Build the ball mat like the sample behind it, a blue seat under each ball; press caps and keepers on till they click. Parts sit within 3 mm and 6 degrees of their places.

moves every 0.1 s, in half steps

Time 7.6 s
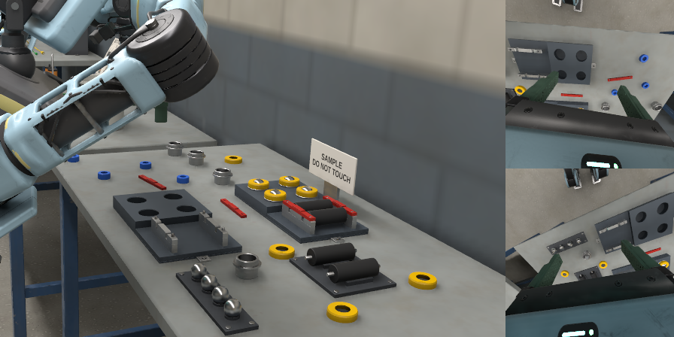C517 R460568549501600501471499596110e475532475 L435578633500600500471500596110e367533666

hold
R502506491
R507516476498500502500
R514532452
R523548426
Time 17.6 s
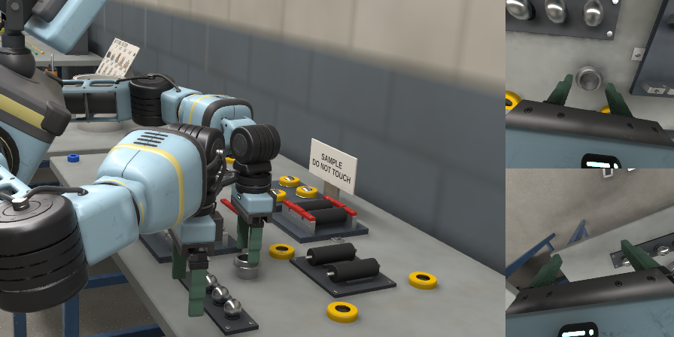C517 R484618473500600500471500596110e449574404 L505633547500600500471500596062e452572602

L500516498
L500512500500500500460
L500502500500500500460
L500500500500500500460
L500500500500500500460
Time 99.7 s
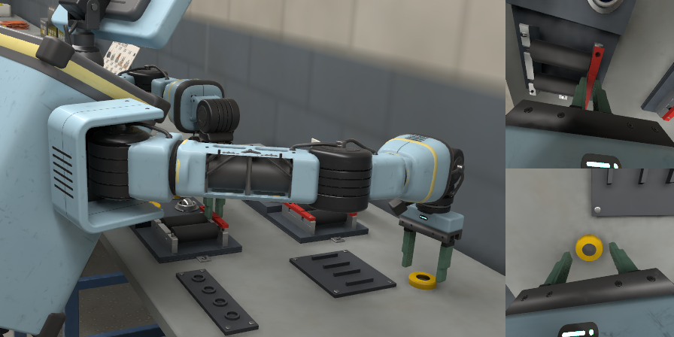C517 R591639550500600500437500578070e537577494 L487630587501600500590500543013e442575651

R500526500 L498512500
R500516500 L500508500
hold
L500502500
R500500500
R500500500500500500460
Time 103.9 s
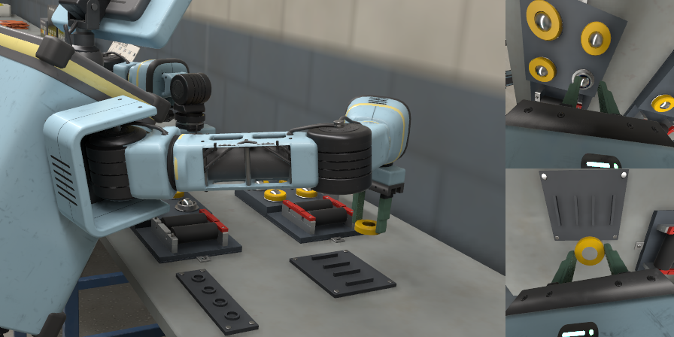C517 R562621566500600500437500578052e536568493 L468622624500600500586500551032e410572676

R394500560 L446502610500492500500
R395500561 L446500610502492500500
R395500561500500500500e501488551 L446500610502492502500
R394500560e498486558 L446502610500490502500
R396498559e498490566 L446504610500490500500e409498505
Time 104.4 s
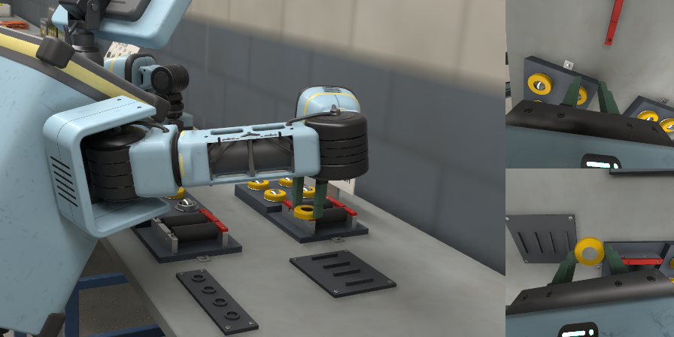C517 R532621582500600500437500578052e537566505 L454623654500600499582500558032e382575683

R397500561e493492571 L446506610502492500500
R395500561e487490581 L450514603502494500500
R394500560e483492581 L455530587500494502500
R396498559e476494587 L469534564
R396500559e468494591 L483532534
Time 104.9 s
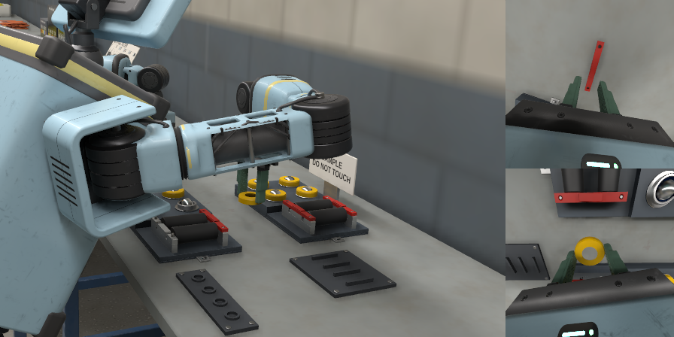C517 R503621599500600500437500578052e532564527 L441628680500600499578500562032e364577683

R397502561e462494590 L494524511
R397502561e454496592
R402506556e451502586
R411510552e452502574
R433516539
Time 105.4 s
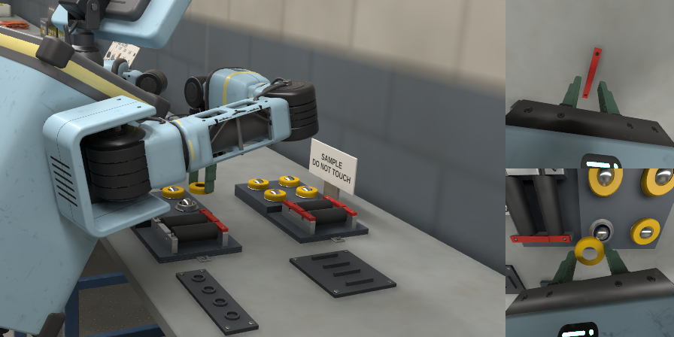C517 R475623614500600500437500578052e520563551 L441631681500600500578500562032e363578682

R462520522
R484518510
hold
R500502500
hold
hold
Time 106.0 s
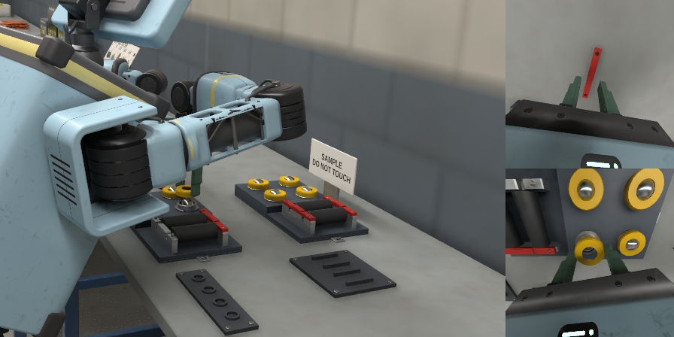C517 R470626617499600500437500578052e516565555 L441631681500600500578500562032e363578682

hold
R501508496500500498500 L505520497
R500516492 L509542494502502500500
R501518494 L507548496
R499516496 L504540499500502500500
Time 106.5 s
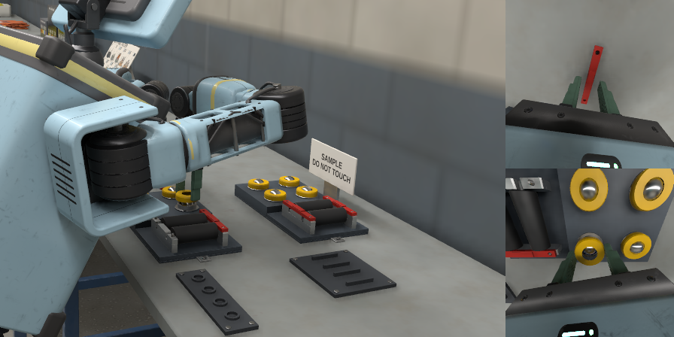C517 R470629616500600500437500578052e517566555 L442639680500600500579500561032e364580683

R500516498 L500530500
R500518500 L500518500500500500468
R500516500
R500514500
R500514500
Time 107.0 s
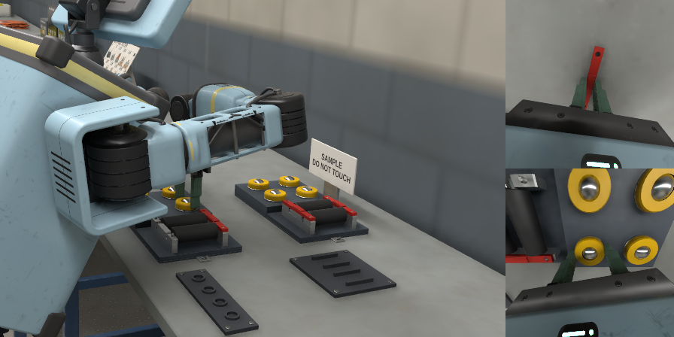C517 R470633616500600500437500578052e517569555 L442642680500600500579500561013e365582683

R500516500
R500520500
R500526500
L500502502
hold
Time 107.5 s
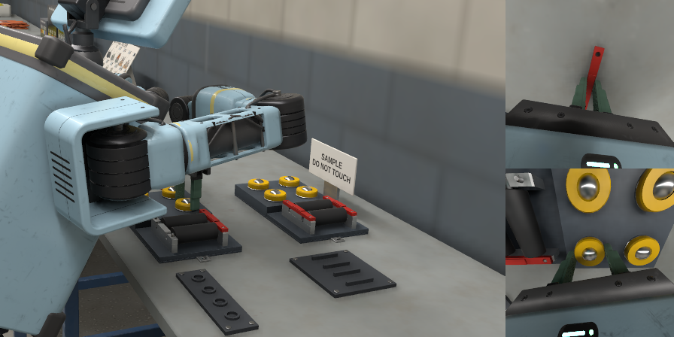C517 R470634616500600500438500578052e517570555 L442642680500600500579500561013e365582683

R500512498
R500504498
R500498500
R500492500
hold
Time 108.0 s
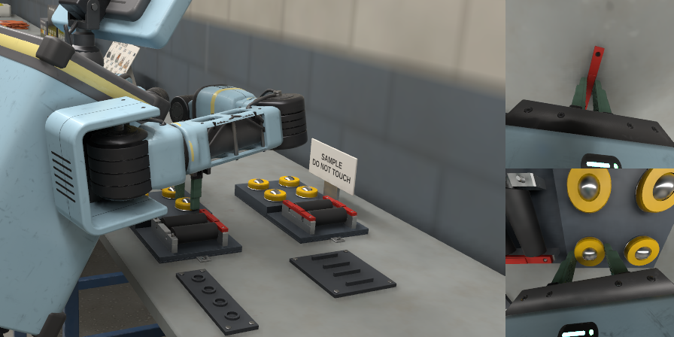C517 R470634616500600500437500578052e517570555 L442642680500600500579500561013e365582683

R500492500
hold
hold
hold
R500502500
R500504500500500500513
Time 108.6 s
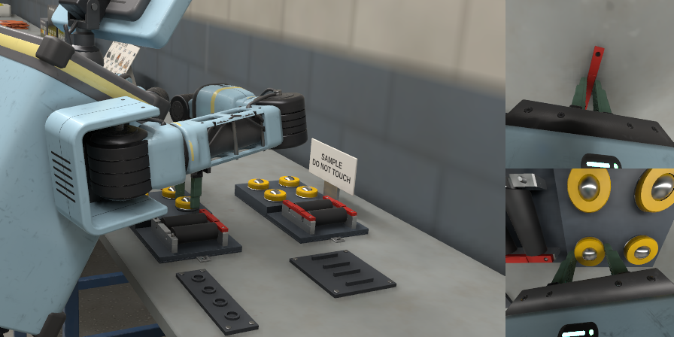C517 R470633616500600500437500578052e517569555 L442642680500600500579500561013e365582683

hold
hold
hold
R500498500 L500498500
R500480500e500484498 L500482500
R503462493e502470491 L501460496
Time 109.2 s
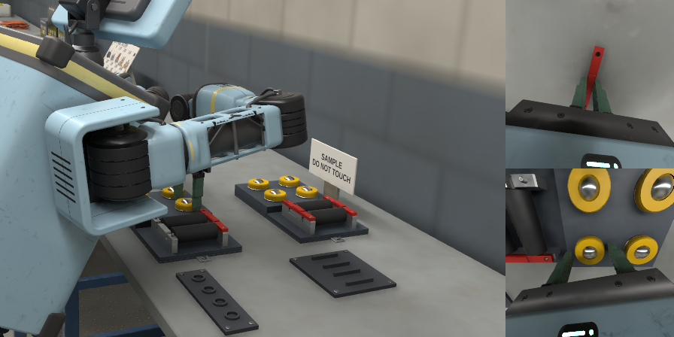C517 R470632616500600500437500578065e517568555 L442641680500600500579500561013e365581683

R523454462 L506434478
R545454431500500500540 L515418456500502500500
R560470407500500500540 L521432424498506500500
R565482400500500500537 L527450404498506500500
R564490398e547496388 L528474394500506500500e558482502
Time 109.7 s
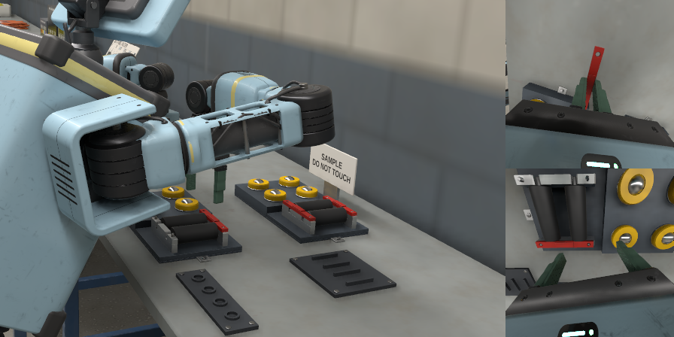C517 R482622597501600501437500578102e529563535 L446624665500600500581500559013e371576683

R564494396e540494381 L529488387500506500500
R564496396e532500374 L527494386498506500500
R566494398e522506373 L529496387498506500500
R566496398498500500500e511508369 L529500387498506500500
R564496398 L529500385498508500500
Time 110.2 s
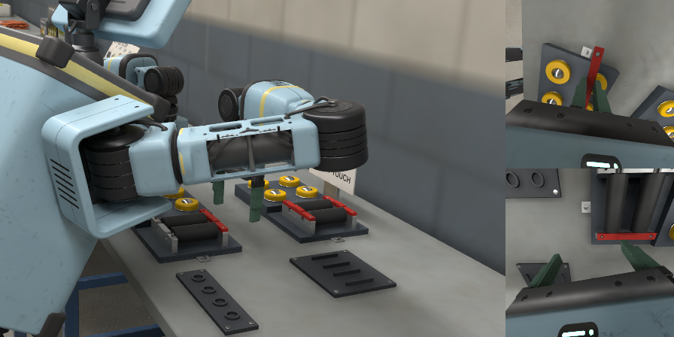C517 R500621569500600501437500578110e536563500 L454622634500600501584500554013e392572682

R564496396 L529500385498508500500
R564494396 L529500387500506498500
R564494398 L529500387500506498500
R563496401 L529498387498506500500e600490444
R558496408 L527500388498506500500e598486432
